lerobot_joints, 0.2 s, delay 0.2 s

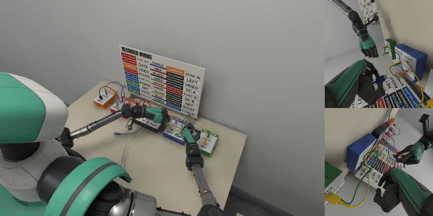R joints 45 62 -75 92 -105 -24 85, 598 -252 149, 99 -13 -8, 13 99 0, 0, tips 18 36 106, 19 58 107, 6 44 74, -10 40 66, -21 39 60. L joints 30 8 -37 89 42 -36 -96, 588 -80 175, 90 -17 -39, 19 98 2, 5, tips 19 -32 107, 18 -59 108, 7 -45 63, -10 -44 56, -22 -42 51. Torso joints 318. Base. Camera -26 -421 917, 61 36 -70, 50 -87 -1
{"right_j1.pos": 44.6, "right_j2.pos": 61.7, "right_j3.pos": -75.5, "right_j4.pos": 91.9, "right_j5.pos": -105.4, "right_j6.pos": -23.8, "right_j7.pos": 84.5, "right_grip.pos": 0, "right_thumb_x.pos": 17.5, "right_thumb_y.pos": 36.2, "right_thumb_z.pos": 106.2, "right_index_x.pos": 18.6, "right_index_y.pos": 58.2, "right_index_z.pos": 107.4, "right_middle_x.pos": 6.4, "right_middle_y.pos": 43.5, "right_middle_z.pos": 74.2, "right_ring_x.pos": -9.7, "right_ring_y.pos": 40.4, "right_ring_z.pos": 66.2, "right_little_x.pos": -21.2, "right_little_y.pos": 39.0, "right_little_z.pos": 59.6, "left_j1.pos": 29.5, "left_j2.pos": 8.4, "left_j3.pos": -37.5, "left_j4.pos": 88.9, "left_j5.pos": 42.2, "left_j6.pos": -35.5, "left_j7.pos": -96.4, "left_grip.pos": 5, "left_thumb_x.pos": 18.5, "left_thumb_y.pos": -32.0, "left_thumb_z.pos": 106.8, "left_index_x.pos": 18.1, "left_index_y.pos": -59.4, "left_index_z.pos": 107.9, "left_middle_x.pos": 6.5, "left_middle_y.pos": -44.8, "left_middle_z.pos": 62.7, "left_ring_x.pos": -10.4, "left_ring_y.pos": -43.6, "left_ring_z.pos": 55.7, "left_little_x.pos": -21.9, "left_little_y.pos": -41.9, "left_little_z.pos": 50.9, "t1.pos": 318.4, "forward.pos": 0.0, "left.pos": 0.0, "turn_left.pos": 0.0}

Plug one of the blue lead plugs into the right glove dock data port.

{"right_j1.pos": 44.8, "right_j2.pos": 61.3, "right_j3.pos": -76.5, "right_j4.pos": 90.2, "right_j5.pos": -107.5, "right_j6.pos": -25.4, "right_j7.pos": 86.6, "right_grip.pos": 0, "right_thumb_x.pos": 17.6, "right_thumb_y.pos": 36.2, "right_thumb_z.pos": 106.2, "right_index_x.pos": 18.8, "right_index_y.pos": 57.7, "right_index_z.pos": 108.0, "right_middle_x.pos": 6.3, "right_middle_y.pos": 43.5, "right_middle_z.pos": 74.2, "right_ring_x.pos": -9.7, "right_ring_y.pos": 40.4, "right_ring_z.pos": 65.4, "right_little_x.pos": -21.0, "right_little_y.pos": 39.1, "right_little_z.pos": 59.7, "left_j1.pos": 31.0, "left_j2.pos": -1.1, "left_j3.pos": -39.5, "left_j4.pos": 76.8, "left_j5.pos": 17.5, "left_j6.pos": -28.9, "left_j7.pos": -75.8, "left_grip.pos": 0, "left_thumb_x.pos": 18.8, "left_thumb_y.pos": -42.0, "left_thumb_z.pos": 101.7, "left_index_x.pos": 20.1, "left_index_y.pos": -48.5, "left_index_z.pos": 101.9, "left_middle_x.pos": 6.5, "left_middle_y.pos": -44.6, "left_middle_z.pos": 63.1, "left_ring_x.pos": -10.5, "left_ring_y.pos": -43.7, "left_ring_z.pos": 55.3, "left_little_x.pos": -21.9, "left_little_y.pos": -41.8, "left_little_z.pos": 50.6, "t1.pos": 318.6, "forward.pos": 0.0, "left.pos": 0.0, "turn_left.pos": 0.0}
